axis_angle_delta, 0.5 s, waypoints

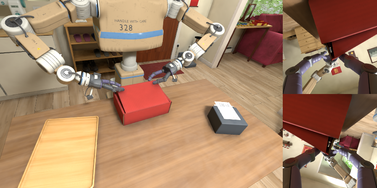R 368 -182 926, 10 92 -38, -96 -1 -27, 39, tips 0 -28 145, 0 27 146. L 365 -2 927, 13 -92 -37, 96 2 27, 37, tips 0 27 145, 0 -26 145. Base. Camera 907 -340 1353, -68 36 -64, 39 92 9

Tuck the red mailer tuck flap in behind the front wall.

right position: -0.5 0.0 -1.1; rotation: 0.04 1.00 0.02 20.5; gripper: 3.6; thumb: 0.0 0.3 -0.1; index: 0.0 -0.1 0.0
left position: -0.5 0.0 -1.1; rotation: -0.05 1.00 -0.02 20.2; gripper: 3.3; thumb: 0.0 -0.3 -0.1; index: 0.0 0.1 0.0
base: 0.0 0.0 0.0
